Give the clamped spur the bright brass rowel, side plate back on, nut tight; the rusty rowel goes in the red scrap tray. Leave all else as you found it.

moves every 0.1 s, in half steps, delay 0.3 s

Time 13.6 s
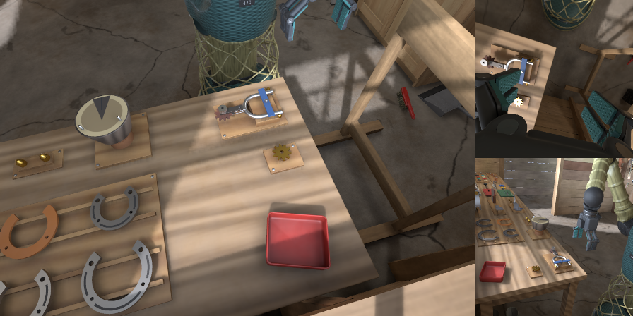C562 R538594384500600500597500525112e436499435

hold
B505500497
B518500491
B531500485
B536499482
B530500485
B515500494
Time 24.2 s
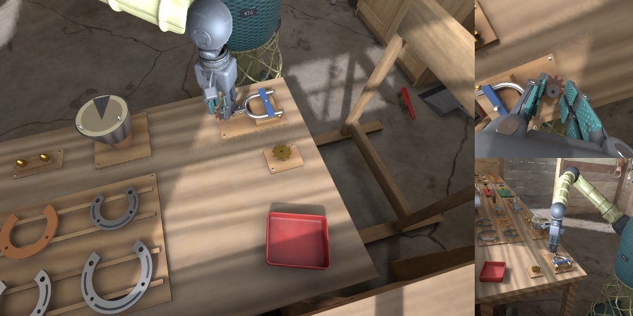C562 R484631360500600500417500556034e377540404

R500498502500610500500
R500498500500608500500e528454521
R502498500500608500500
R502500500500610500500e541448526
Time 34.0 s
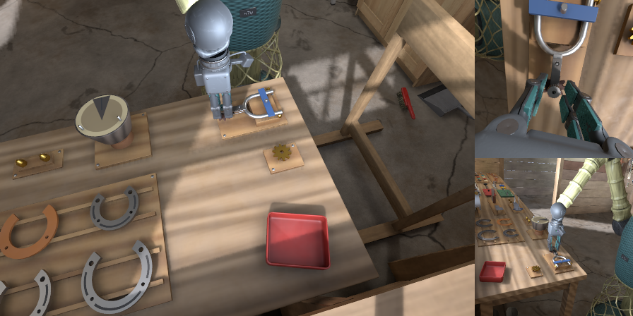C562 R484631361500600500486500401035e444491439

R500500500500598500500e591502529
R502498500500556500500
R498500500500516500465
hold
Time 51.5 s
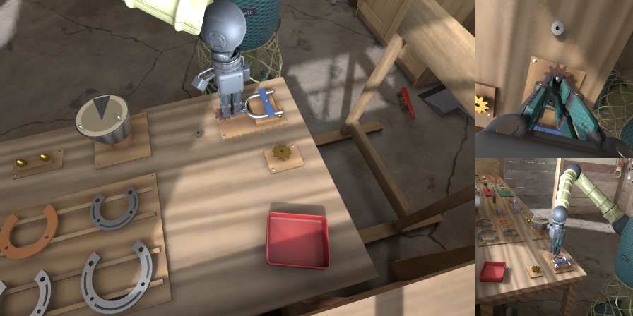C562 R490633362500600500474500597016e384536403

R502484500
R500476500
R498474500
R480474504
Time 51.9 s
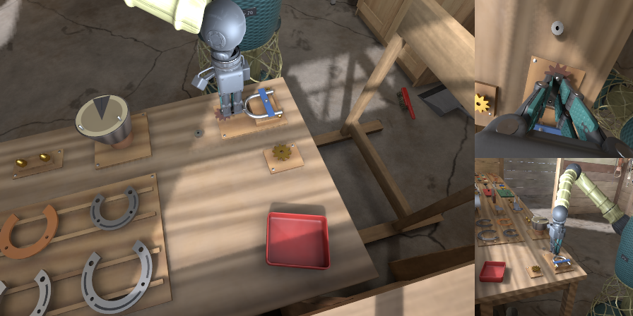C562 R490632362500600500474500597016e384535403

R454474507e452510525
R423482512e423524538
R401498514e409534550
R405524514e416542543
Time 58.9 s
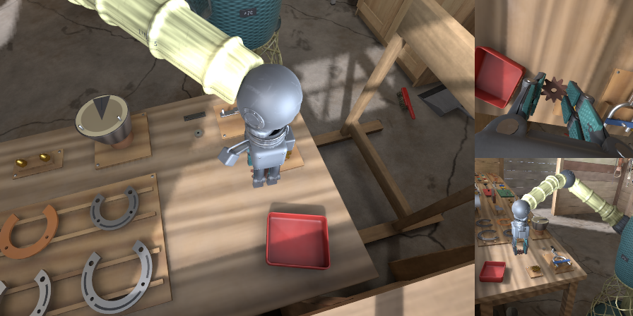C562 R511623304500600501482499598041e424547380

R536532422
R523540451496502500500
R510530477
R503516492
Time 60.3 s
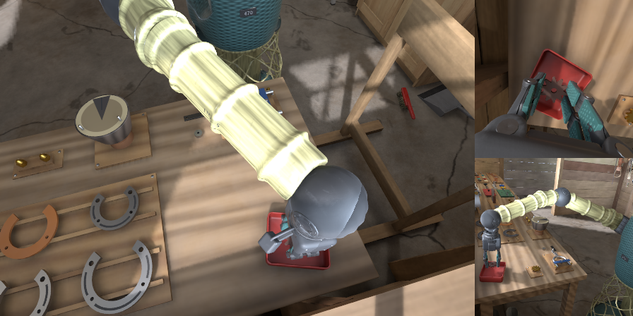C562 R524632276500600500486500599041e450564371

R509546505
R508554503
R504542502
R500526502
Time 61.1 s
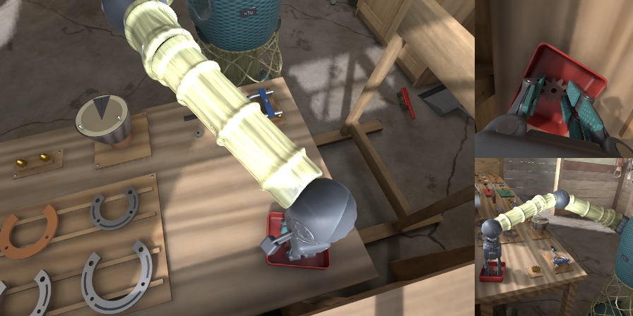C562 R525643276500600500486500599041e450568369

hold
R500500500500500500514
hold
hold
hold
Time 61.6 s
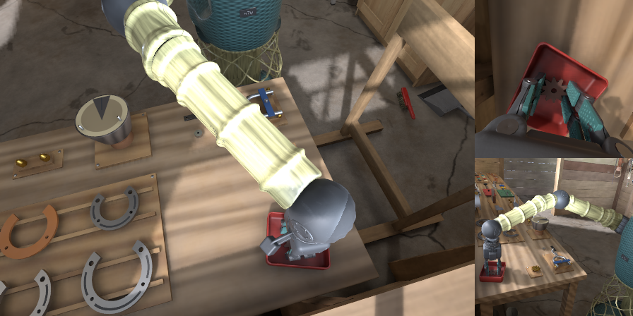C562 R525644276500600500486500599041e450568369

hold
hold
R500464502500500500509e498490502
R498428504e497474508
R498418516
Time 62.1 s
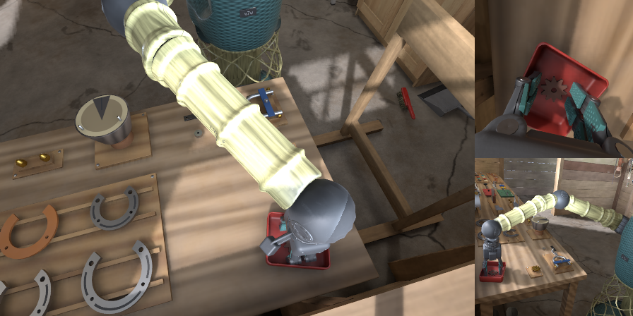C562 R525644276500600500486500599055e450568369

R497434534500498500500
R497456565502494500500
R495472593502494500500e430442527
R495486609500494500500e425444530
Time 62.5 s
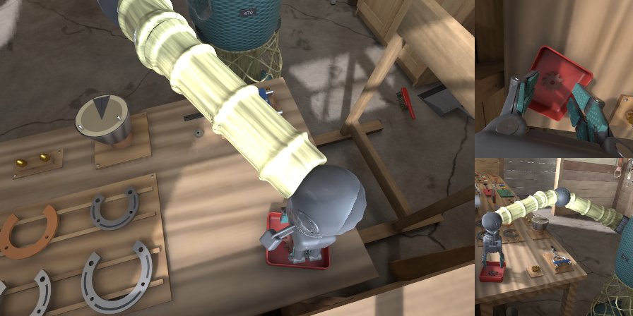C562 R525630279500600499486501599064e447560372

R494494615500492500500e429448531
R494500617502492500500e435454533
R494502617502494500500e443460530
R495508609502494500500e452468527
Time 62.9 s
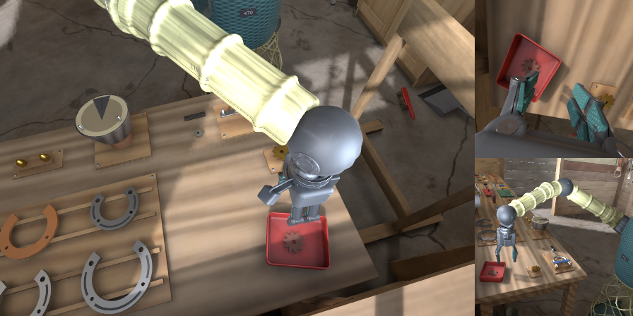C562 R524625299500600499481501598064e432547379

R496520597502494500500e462478520
R497536569e477494508
R498542538504498500500
R500534516
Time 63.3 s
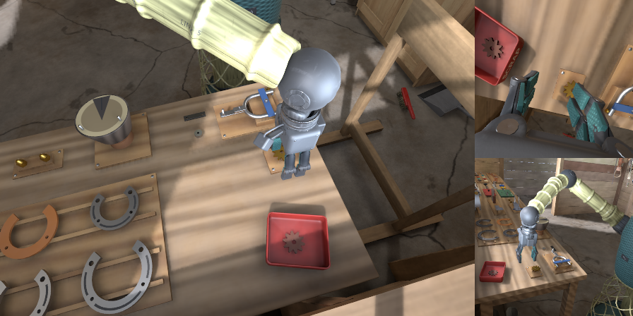C562 R522626323500600499476501597064e421539385

R500518504
R502506500500500500500
hold
hold
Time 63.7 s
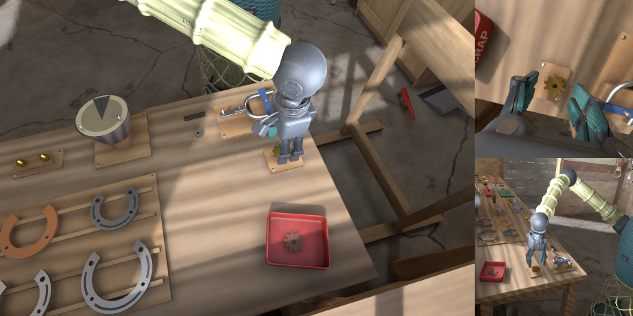C562 R522634331500600500474500597064e420540385

hold
R500512504500506500500
R502526504500512500500
R502528504500512500500
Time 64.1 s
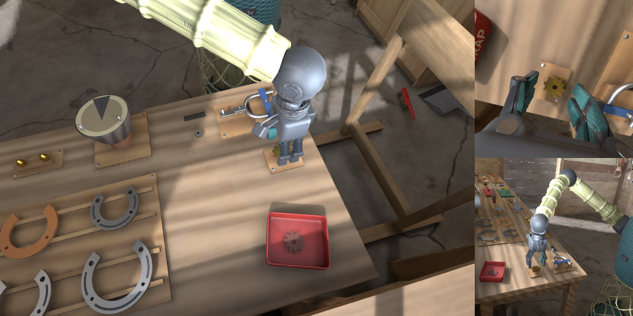C562 R522634331500600500474500597064e420540384

R502522504500510500500
R500512504
hold
hold
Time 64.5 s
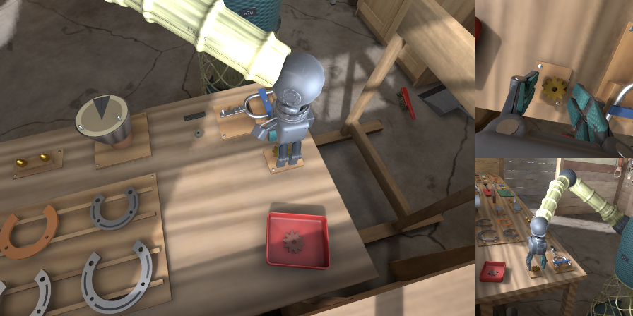C562 R522639331500600500482500598064e422541384

hold
R500500500500500500460
R500500500500500500460
R500500500500500500460
R500500500500500500460
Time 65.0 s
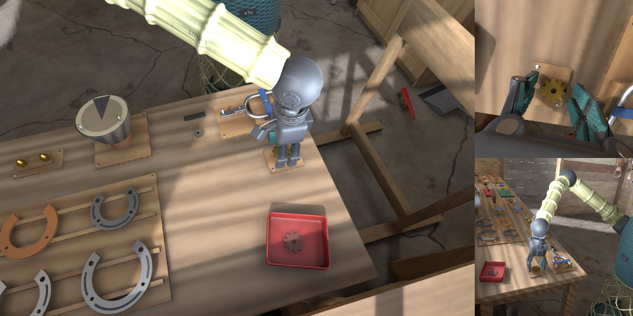C562 R522640332500600500483500599064e422541384

R500500500500500500490
R500500500500500500490
R500500500500500500490
hold
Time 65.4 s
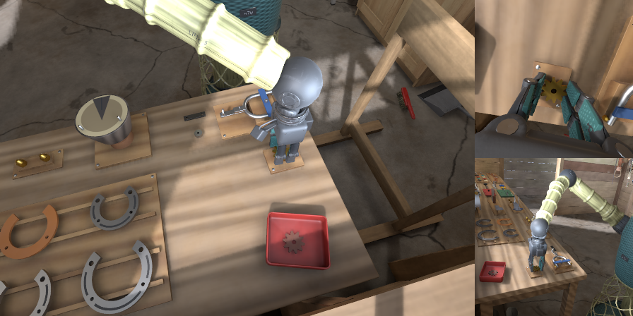C562 R522640331500600500483500599041e422541384

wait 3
R502484502e496500500
R498466502
R487442509
R474428523500498500500
R448440543500494502500e437470537
R424464560500494502500e412480541
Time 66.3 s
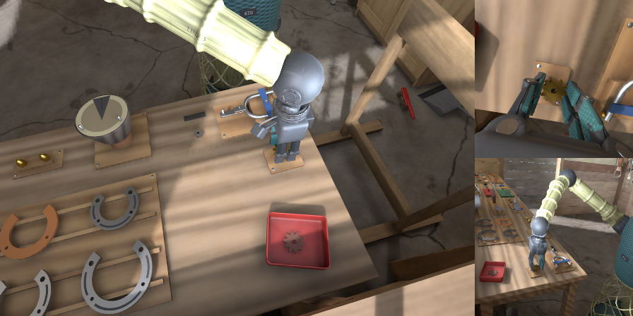C562 R522635332500600500483500599041e419538386

R407484570502494500500e396488549
R401494576502492500500e393496551
R403502576e395502551
R411508569502494502500e406508548
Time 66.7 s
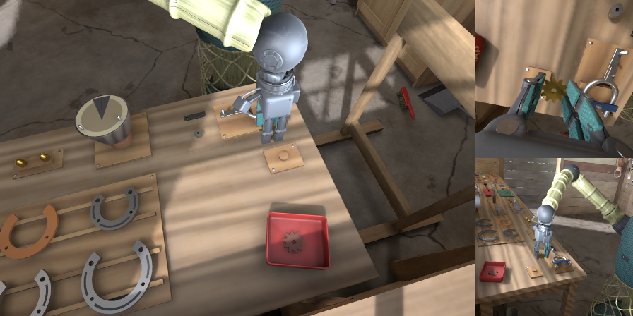C562 R509624342500600499480501598041e402533395

R431518553e429512535
R453526535e456514521
R478524516500498502500
R494514505
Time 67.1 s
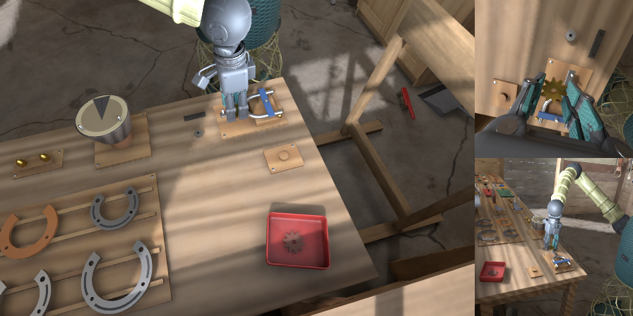C562 R489625358501600500475501597041e381535405

hold
hold
hold
R500506500
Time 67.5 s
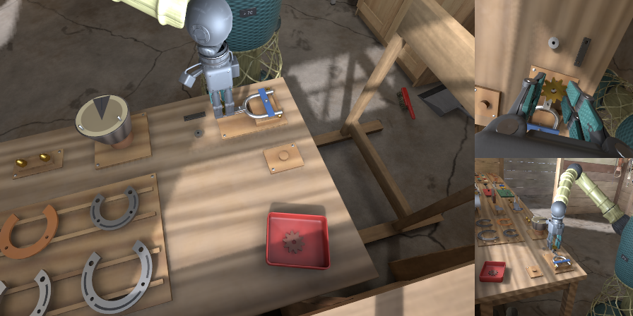C562 R484629361500600500474500597041e378536406

R500512500
R502516500
R502516500
R500516502
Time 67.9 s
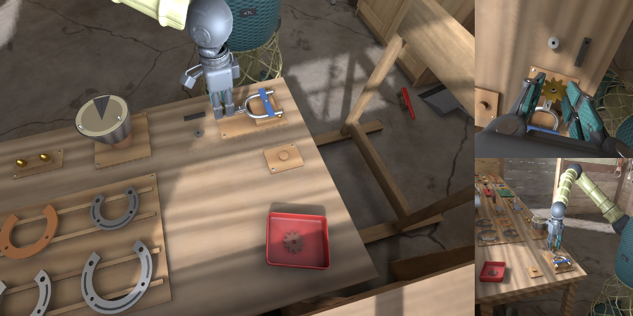C562 R484631361500600500474500597041e379536406

R500514502
R500508500
hold
hold
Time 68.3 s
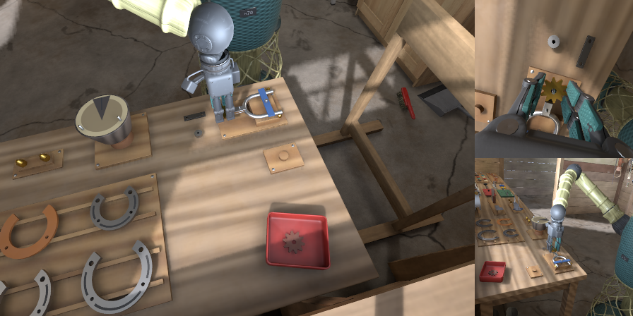C562 R484634361500600500474500597041e379537405

hold
R502504500
R502508500
hold
hold
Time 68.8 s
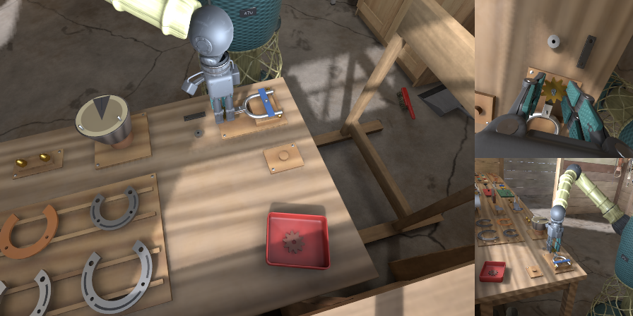C562 R484635361500600500474500597041e379537405

R500502502500500500517
hold
R500500500
hold
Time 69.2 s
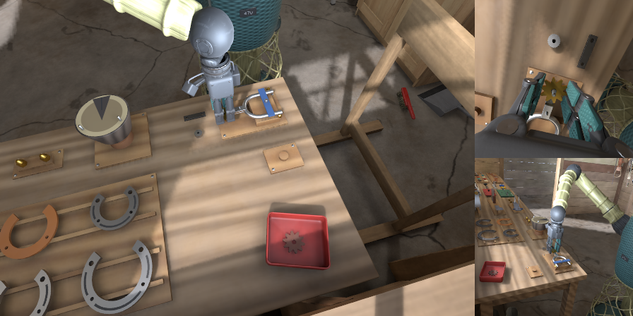C562 R484636361500600500474500597047e380537404

hold
hold
R500472500500500500482e495496507
R498446502e489490515
R485448508
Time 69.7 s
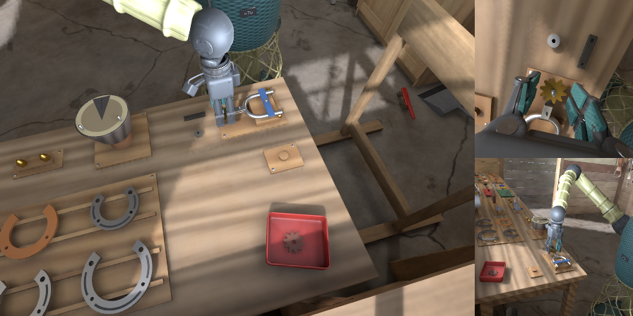C562 R484636361500600500474500597058e380537404

R465468512
R435486515
R416502521e420532546
R422522520e427542536
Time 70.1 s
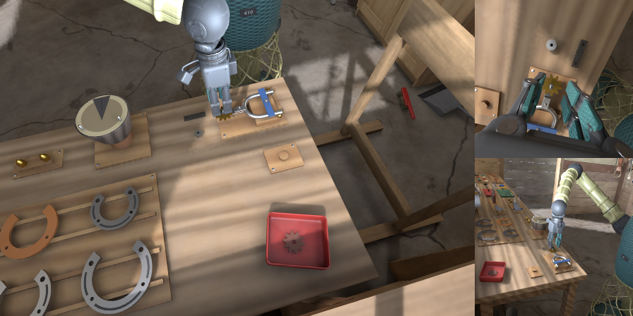C562 R481626362500600500474500597040e374536410

R441544516
R469554509
R486554505
R496538502
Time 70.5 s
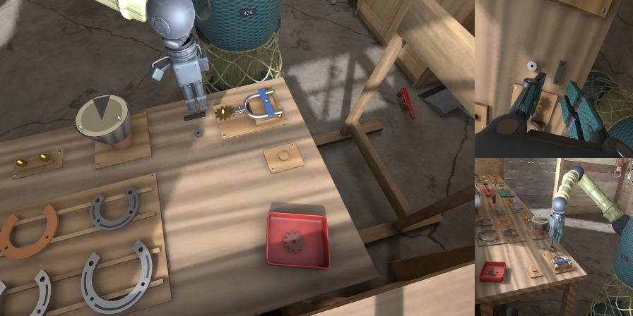C562 R464631366501600500474501597040e359544417

R500520500
R500506500
hold
hold
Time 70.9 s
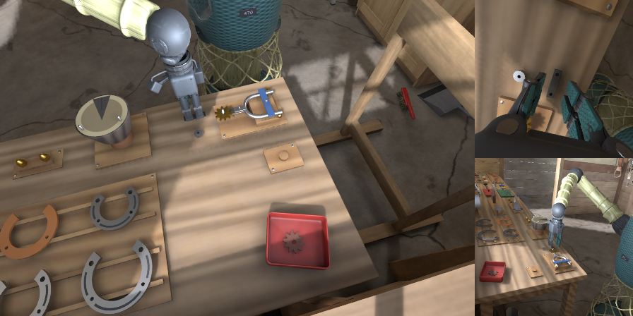C562 R462639366500600500474500597040e358546416

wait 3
R502500500
hold
hold
R502498502
hold
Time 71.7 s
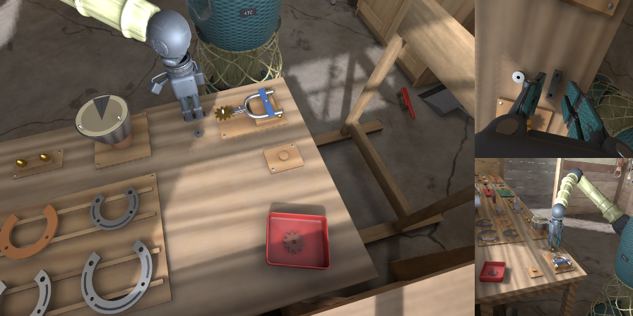C562 R462639366500600500474500597040e359546416

R502502500
R500512500
R500524500e497512492
R500526500e499514490
R500522500500502500500
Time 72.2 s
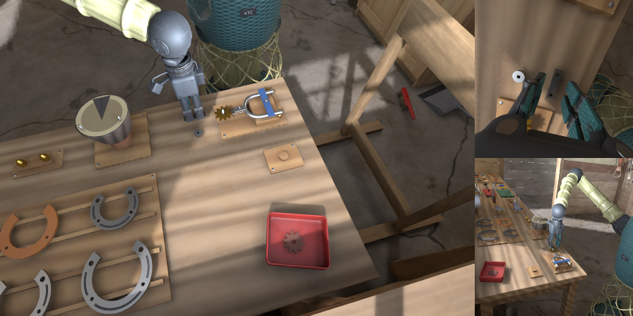C562 R463640366500600500474500597040e359546416

hold
hold
hold
hold
